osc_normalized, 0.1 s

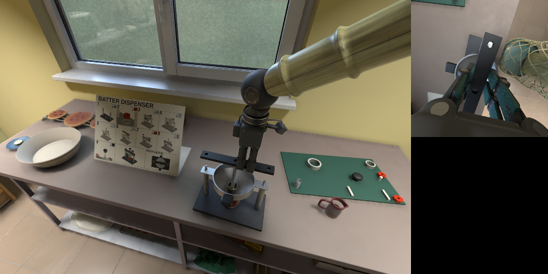R 557 50 240, 0 0 -100, -100 -2 0, 29. Base. Camera 131 29 663, 73 26 -63, 34 -94 0

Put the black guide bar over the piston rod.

[0.000, -0.001, -0.049, 0.000, 0.000, 0.000, 1.00, 0.000, 0.000, 0.000]
